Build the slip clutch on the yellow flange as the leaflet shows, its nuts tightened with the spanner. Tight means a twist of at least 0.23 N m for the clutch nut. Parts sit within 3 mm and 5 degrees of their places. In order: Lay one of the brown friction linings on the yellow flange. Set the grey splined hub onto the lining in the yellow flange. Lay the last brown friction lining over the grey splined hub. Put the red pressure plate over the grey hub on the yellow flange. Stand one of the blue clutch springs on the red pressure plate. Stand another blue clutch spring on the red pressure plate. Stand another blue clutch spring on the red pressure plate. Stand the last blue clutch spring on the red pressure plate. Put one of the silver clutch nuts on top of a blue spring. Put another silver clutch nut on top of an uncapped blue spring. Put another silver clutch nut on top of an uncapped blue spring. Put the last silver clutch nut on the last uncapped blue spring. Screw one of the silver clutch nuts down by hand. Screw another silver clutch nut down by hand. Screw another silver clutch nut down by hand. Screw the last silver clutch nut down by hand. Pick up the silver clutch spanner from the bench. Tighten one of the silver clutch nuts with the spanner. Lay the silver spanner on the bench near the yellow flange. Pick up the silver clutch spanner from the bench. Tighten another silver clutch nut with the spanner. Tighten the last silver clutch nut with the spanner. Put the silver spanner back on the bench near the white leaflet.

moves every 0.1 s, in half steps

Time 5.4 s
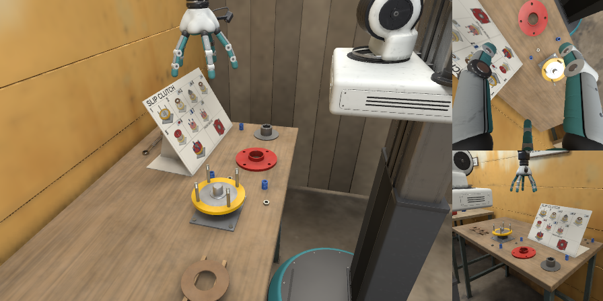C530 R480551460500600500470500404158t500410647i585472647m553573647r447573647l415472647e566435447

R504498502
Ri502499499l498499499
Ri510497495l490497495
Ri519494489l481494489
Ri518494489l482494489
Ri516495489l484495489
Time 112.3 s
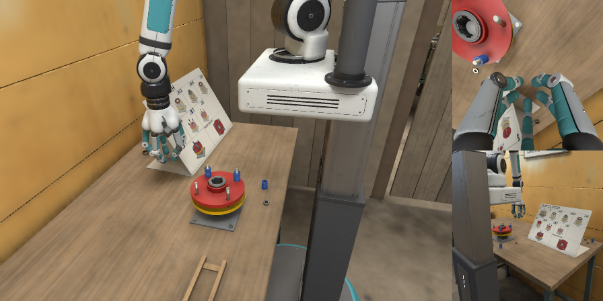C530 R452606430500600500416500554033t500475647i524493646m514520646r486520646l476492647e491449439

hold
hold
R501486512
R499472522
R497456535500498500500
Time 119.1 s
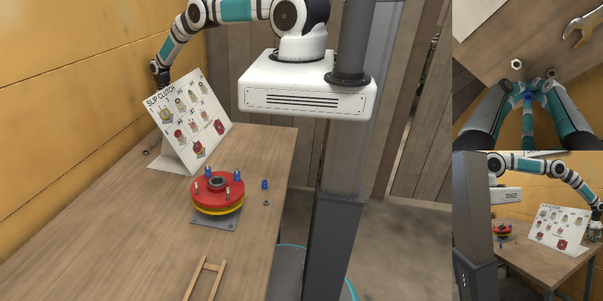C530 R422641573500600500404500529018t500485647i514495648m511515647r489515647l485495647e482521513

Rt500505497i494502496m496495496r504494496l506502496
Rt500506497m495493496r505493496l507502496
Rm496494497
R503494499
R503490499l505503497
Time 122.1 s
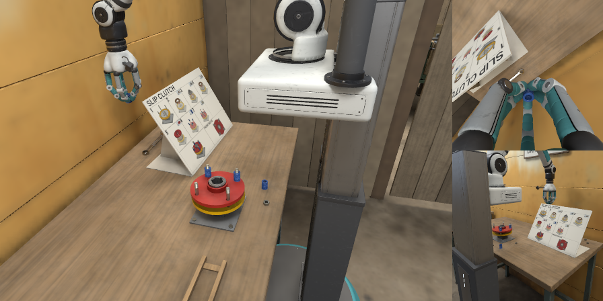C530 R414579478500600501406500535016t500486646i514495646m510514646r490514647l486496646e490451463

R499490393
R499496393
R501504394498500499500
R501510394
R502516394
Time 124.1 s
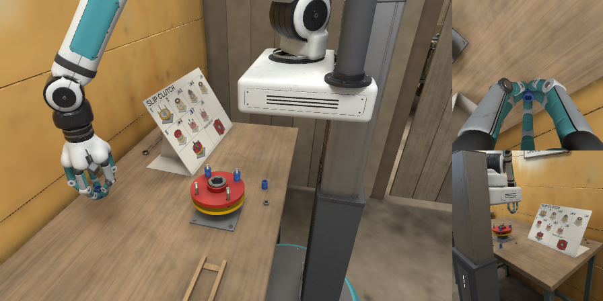C530 R417607392500600500406500535016t500486646i514495646m510514646r490514647l486495647e479468420

R504496502500498500500t500504498m496495497r505494496l505503497
hold
hold
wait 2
R503498504
hold
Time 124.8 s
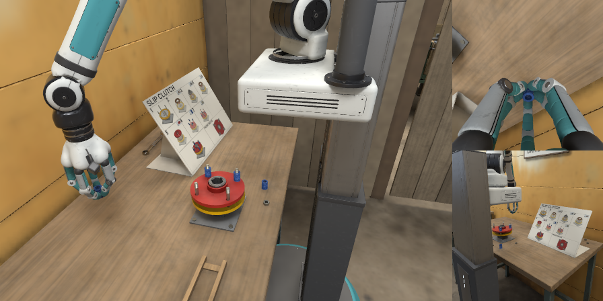C530 R417607392500600500406500535016t500486646i514495646m510514646r491514647l486496647e479468420

hold
hold
B497498500
B490493500
R505496503 B479486500
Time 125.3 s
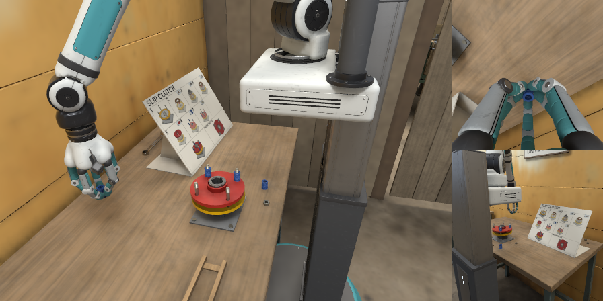C530 R420607393501600500406500535016t500486646i514495646m510514646r491514647l486496647e481467421

B468478500
B459472500
B453468500
Rr504493496 B450466499
B449465499
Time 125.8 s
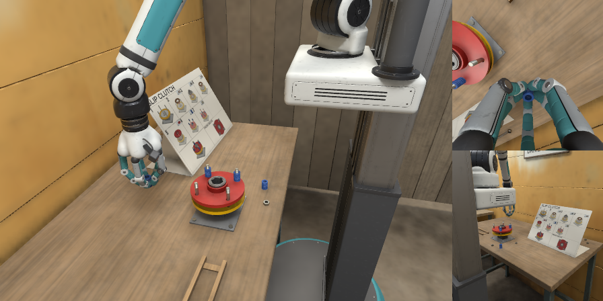C530 R449607402500600500406500535016t500486646i514495646m510514646r490514647l486496647e507467429

B451466500
B455469500
B461474500
B470479500
B481486500
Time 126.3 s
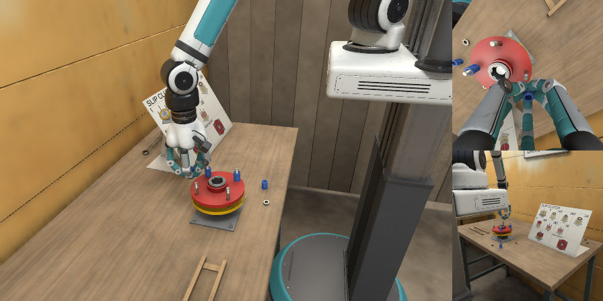C530 R473607410500600500406500535016t500486646i514495646m510514646r490514647l486496647e533468437

B491494500
hold
hold
hold
hold
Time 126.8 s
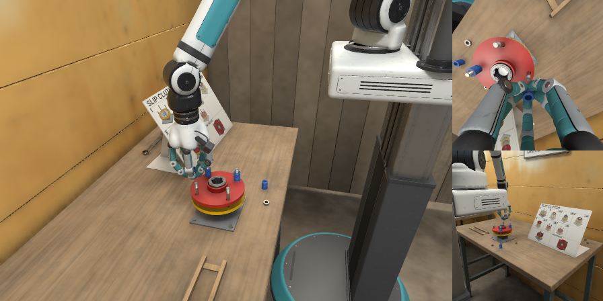C530 R473607410500600500406500535016t500486646i514495646m510514646r490514647l486496647e535468438

hold
hold
hold
R505500496
R507502490
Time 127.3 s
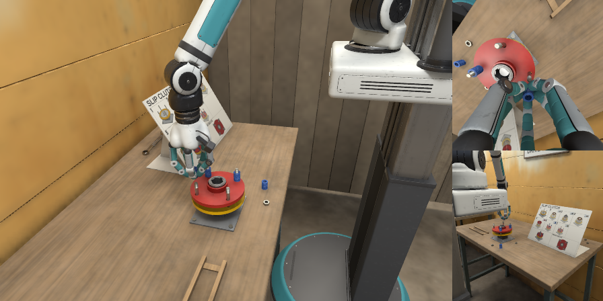C530 R474607409500600500406500535016t500486646i514495646m510514646r490514647l486496647e535468438

R507504490
R507504492
R505506496
R503506499
R503506499
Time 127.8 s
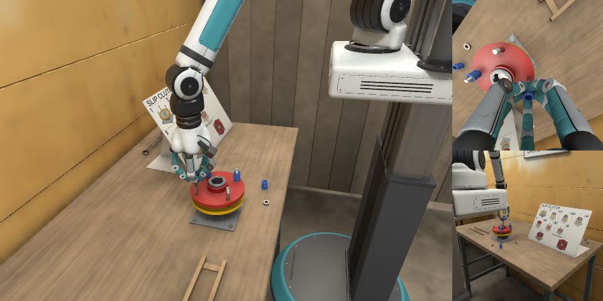C530 R475609408500600500406500535016t500486646i514495646m510514646r490514647l486496647e535469437

R502506501
R504506502
R504506502
R504506502
R502504501
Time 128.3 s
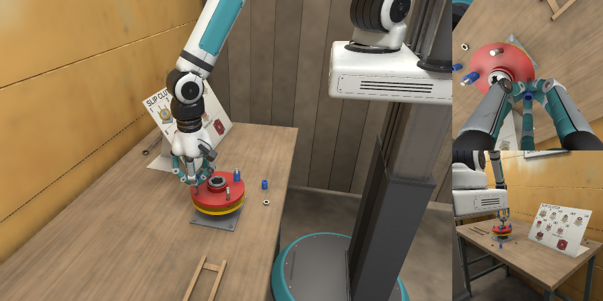C530 R475612408500600500406500535016t500486646i514495646m510514646r490514647l486496647e534470436

R502502501
hold
hold
hold
R504504502
R504514502
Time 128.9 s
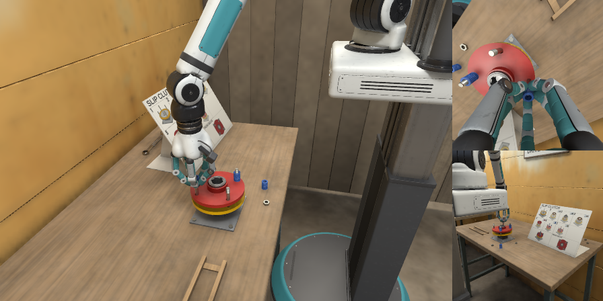C530 R475613408500600500406500535016t500486646i514495646m510514646r490514647l486496647e534471436

R502522501
R502524501
R502520501
R504516502
R504508502r505493495l506504496
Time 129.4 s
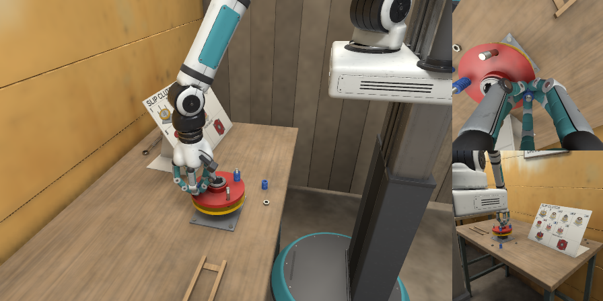C530 R475619408500600500406500535016t500486646i514495646m510514646r490514647l486496647e531475435

hold
hold
Rt500502499i496501498m497496498r504495497l504503498
Rt500501499i499500499m499499499r501498499l501501499
Rt500499500i501500500m500501500r499500500l499500500
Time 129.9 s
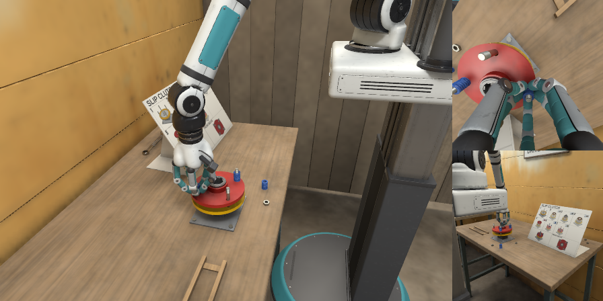C530 R475619408500600500406500535017t500486647i515495647m511515647r490514647l486495646e531476435

Rm500501500r499501500
Rt500499500i501500500m500501500l499500500
Rt500499500m501501500r500501500l499500500
Rt500497500i503499500m502503500r498502500l497499500
Rt500493500i506498500m504505500r496505500l494498500
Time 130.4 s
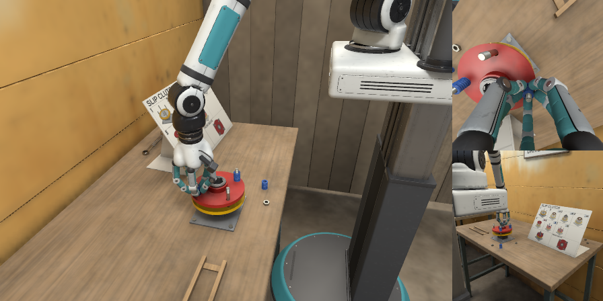C530 R475619408500600500406500535022t500483647i517495647m512517647r489516647l483495647e531476435

Rm503504500r497504500
Rm501502500r498502500
Rt500498500m500499500
Rm499499500
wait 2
R504482502t500498500i502499500m501501500r499501500l498499500
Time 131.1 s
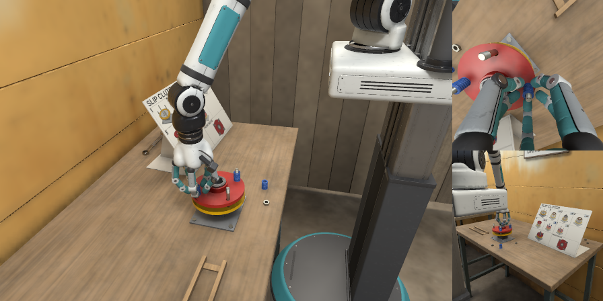C530 R475619408500600500406500535030t500477647i522493647m514519647r486519647l479493647e531476435

R504464502
R507446504l498499500
R516436509
R540434524
R563442539
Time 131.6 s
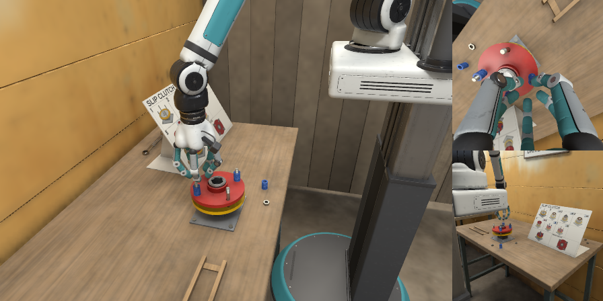C530 R479605410500600500406500535033t500475647i524492647m515520647r485520647l477492647e538464438

R582462551
R588482556
R591502558500498500500
R590514556
R588528552
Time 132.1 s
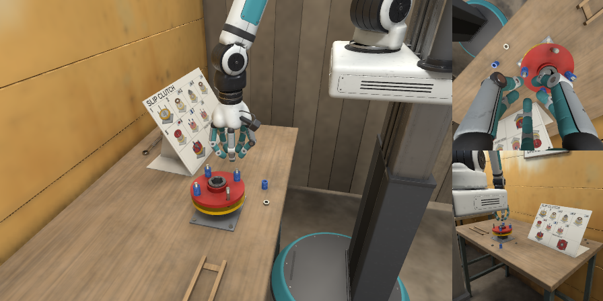C530 R502602425499600500406500534033t500475647i524492647m515520647r485520647l476492647e549451445

R584540550
R578554549
R571562545
R558564536
R543560526
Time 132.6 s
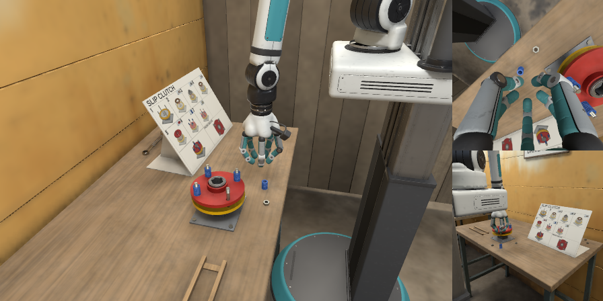C530 R521617437500600500406500534033t500475647i524492647m515520647r485520647l476492647e544455446

R527552517
R515540510
R507520504500498500500
hold
R502498501
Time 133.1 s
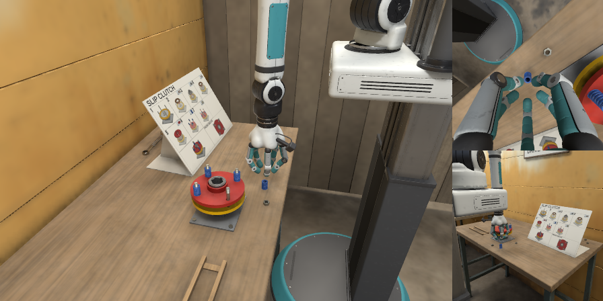C530 R525626439500600500406500533033t500475647i524492647m515520647r485520647l476492647e537462444

hold
R502500501
R502510501
R501522503
R501534503500502500500
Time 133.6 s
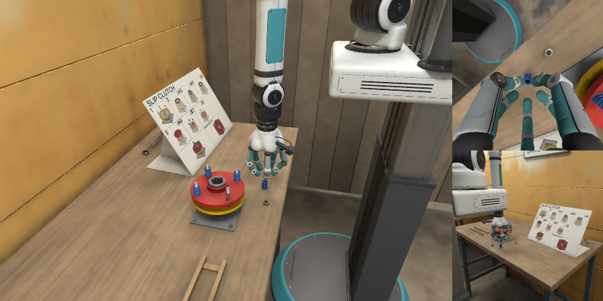C530 R524630439500600500406500533033t500475647i524492647m515520647r485520647l476492647e535465443

R501540503
R499542502
R501542503
R502534501
R504524502
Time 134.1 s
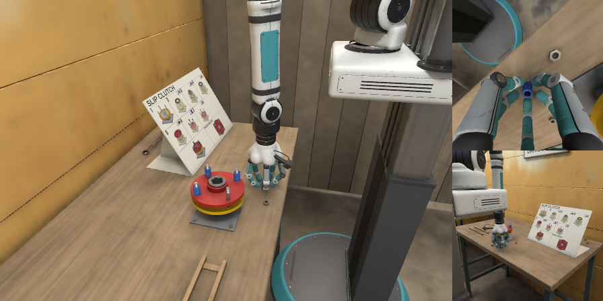C530 R524641439500600500406500534033t500475647i524492647m515520647r485520647l476492647e529476441

R502512501
hold
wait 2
Rt500504500i496501500m498497500r503497500l503501500
Rt500505500i495502500m497496500r503496500l505502500
Rt500505500i495502500m497496500r503496500
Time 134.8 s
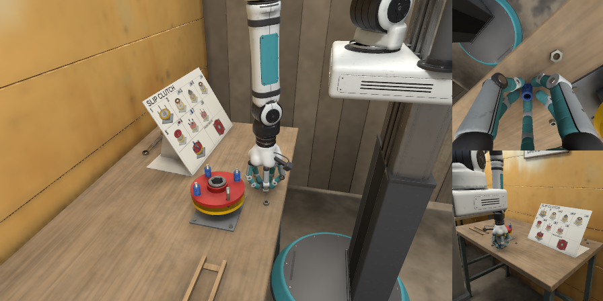C530 R524642439500600500406500534029t500478647i521493647m513518647r487518647l478493647e528477441

Rt500505500i495502500m497495500r503495500l505502500
Rt500505500i495502500m497495500r503495500l505502500
Rt500505500i495502500m497495500r504495500l505502500
Rt500505500i494502500m496495500r504495500l506502500
Rt500501499i498500499m498499499r502498499l502500499
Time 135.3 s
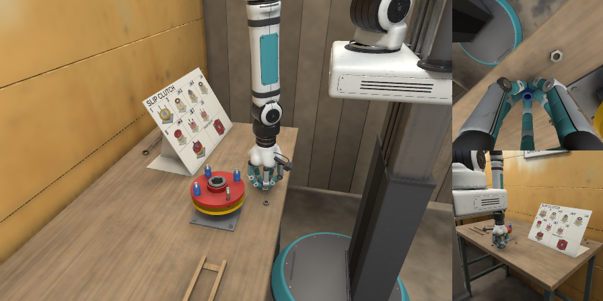C530 R524642439500600500406500534016t500484647i516495648m510513648r490513648l484495648e528477441

Rt500504497i494502496m496495496r504495496l506502496
Rt500505497i493502495m495494495r505494495l507502495
hold
R502496501t500504498m496495497
R502492501
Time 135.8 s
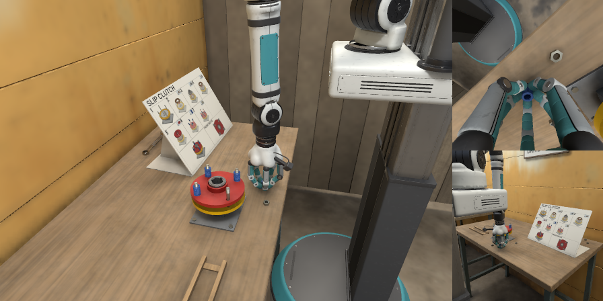C530 R524642439500600500406500534014t500485647i515495647m509512647r491512647l485495646e528477441

R504486502
R504482502
R502478501
R501468498
R503458495
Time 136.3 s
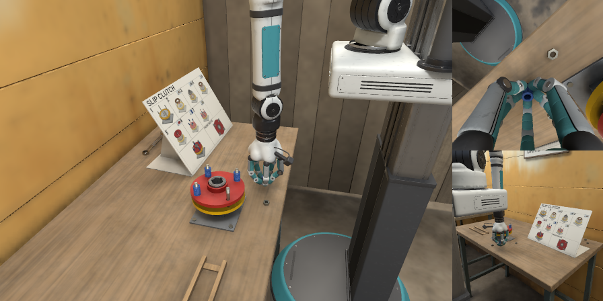C530 R524636439500600500406500534015t500485646i515495647m509512647r491512647l485495646e531472442

R502448480
R498438462
R492432443
R482432429500498500500
R469436422
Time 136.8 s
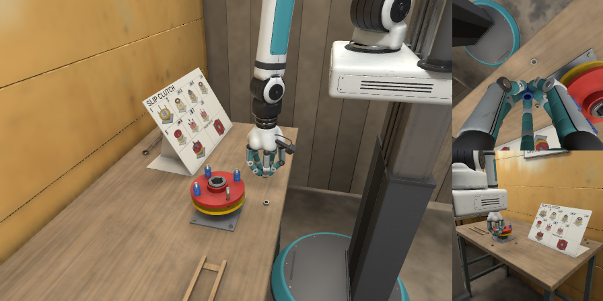C530 R522620427500600500406500533015t500485646i515495647m509512647r491512647l485495646e544458438

R460440422
R448446424
R436454429500498500500
R430466440
R430478453
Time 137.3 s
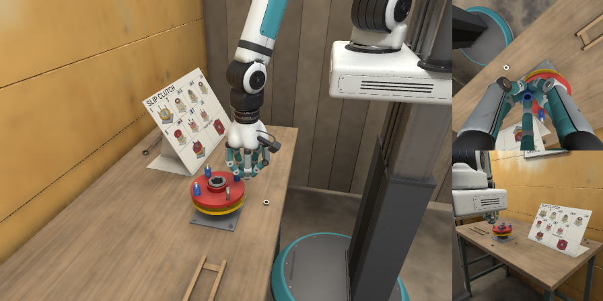C530 R507607407500600501405500532014t500485646i515495647m509512647r491512647l485495646e549456434

R438490467
R453504482
R473508492
R490504497
Ri493501497r504495497l506501498
